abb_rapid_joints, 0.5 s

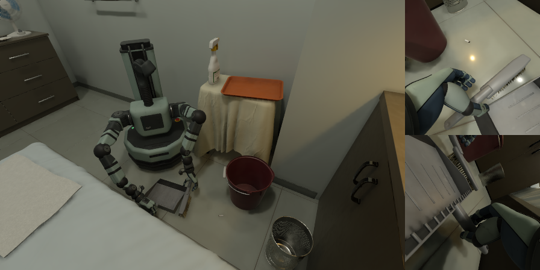R joints 92 20 29 76 -17 4 -84, 591 -89 44, 28 7 -96, 51 83 21, 16, tips 13 21 104, 18 50 106, 5 50 105, -10 51 102. L joints 114 19 30 106 34 13 58, 511 162 99, 10 -51 -85, -48 -77 41, 54, tips 13 -6 104, 18 -73 105, 3 -73 106, -11 -73 102. Torso joints 9. Camera 1292 123 1191, -75 15 -64, 23 97 -5
T_ROB_R: MoveAbsJ [91.6,19.6,28.8,76.2,-17.3,4.3,-83.8], vmax, fine, tool0;
T_ROB_R: g_MoveTo 15.8;
T_ROB_R: Set_thumb [13.0,21.4,104.1];
T_ROB_R: Set_index [18.5,49.6,105.7];
T_ROB_R: Set_middle [4.9,50.0,105.4];
T_ROB_R: Set_ring [-10.4,50.7,101.9];
T_ROB_L: MoveAbsJ [113.6,19.1,29.9,105.7,34.4,12.5,57.8], vmax, fine, tool0;
T_ROB_L: g_MoveTo 54.1;
T_ROB_L: Set_thumb [12.7,-5.9,104.2];
T_ROB_L: Set_index [18.0,-72.7,105.0];
T_ROB_L: Set_middle [2.9,-72.6,105.6];
T_ROB_L: Set_ring [-10.6,-72.5,102.3];
Set_torso [8.7];

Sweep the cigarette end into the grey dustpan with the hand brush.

T_ROB_R: MoveAbsJ [91.6,19.7,28.8,76.2,-17.6,4.2,-84.1], vmax, fine, tool0;
T_ROB_R: g_MoveTo 1.2;
T_ROB_R: Set_thumb [13.0,59.5,85.1];
T_ROB_R: Set_index [16.2,23.1,90.8];
T_ROB_R: Set_middle [4.4,37.4,99.1];
T_ROB_R: Set_ring [-10.4,46.4,100.3];
T_ROB_L: MoveAbsJ [108.1,3.2,31.6,107.7,53.8,34.0,85.2], vmax, fine, tool0;
T_ROB_L: g_MoveTo 54.2;
T_ROB_L: Set_thumb [12.7,-6.0,104.2];
T_ROB_L: Set_index [18.1,-72.5,105.0];
T_ROB_L: Set_ring [-10.6,-72.4,102.3];
